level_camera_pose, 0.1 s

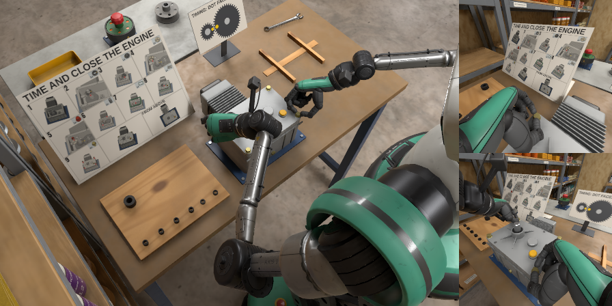R 198 919 656, -29 82 -49, -85 1 52, 2, tips 18 34 106, 18 59 108, 7 43 73, -10 40 66, -21 39 59. L -25 922 639, -5 82 57, 100 0 8, 2, tips 17 -34 106, 18 -58 108, 7 -44 73, -10 -40 65, -21 -40 58. Base. Camera 1926, 0 87 50, 100 0 0
R549730414471582451415501552002t500500500i500500500m500500500r500500500l500500500 L494731410495582557600500508002t500500500i500500500m500500500r500500500l500500500 B500500500

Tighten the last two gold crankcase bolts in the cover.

R549730414471582451415501552000t502518489i504482488m500500498r500500498l501501497 L494731410495582557600500508000t502483490i504518488m500500497r500500497l500500498
